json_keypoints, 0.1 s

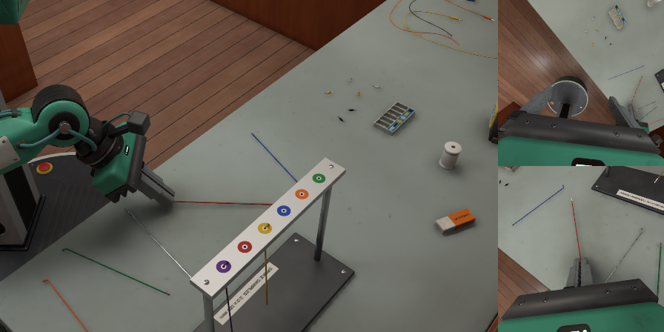R 406 -412 23, 61 0 -79, 0 -100 0, 3. L 571 -89 287, 0 0 -100, 0 -100 0, 110. Camera 540 -1020 718, 0 70 -72, 100 1 1
{"right": {"points": [332.0, -412.3, 117.8, 405.6, -400.6, 23.1, 405.7, -423.1, 23.0]}, "left": {"points": [571.6, -89.6, 407.2, 571.4, -154.3, 287.0, 571.3, -24.3, 287.3]}}

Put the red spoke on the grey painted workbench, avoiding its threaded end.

{"right": {"points": [331.5, -412.8, 111.4, 405.0, -402.2, 16.7, 405.2, -422.2, 16.6]}, "left": {"points": [571.1, -89.4, 407.3, 571.0, -154.3, 287.2, 570.9, -24.3, 287.3]}}
